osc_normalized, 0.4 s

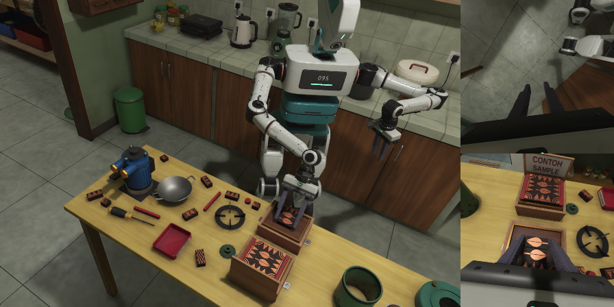R 696 -191 88, 49 -30 -82, -52 -86 0, 65. L 356 275 153, -4 15 -99, -95 -31 0, 36. Base. Camera 1459 -483 1056, -76 5 -65, 1 100 7

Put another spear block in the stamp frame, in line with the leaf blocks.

[0.020, 0.014, 0.149, -0.008, -0.020, 0.049, 0.26, 0.184, -0.122, 0.010, -0.143, -0.058, 0.205, -0.22, 0.000, 0.000, 0.000]
